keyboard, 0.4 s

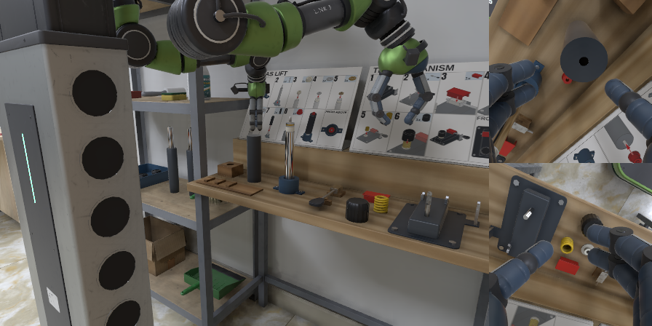R 315 73 660, 0 100 0, -99 0 15, 30, tips 0 -24 145, 12 23 147, -12 23 147. L 40 134 1062, -1 100 -1, 8 1 100, 61, tips 0 40 145, 12 -39 147, -12 -38 146. Base. Camera 337, 0 24 97, 100 1 0

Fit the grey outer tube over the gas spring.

L> a5 f3 w6 e1
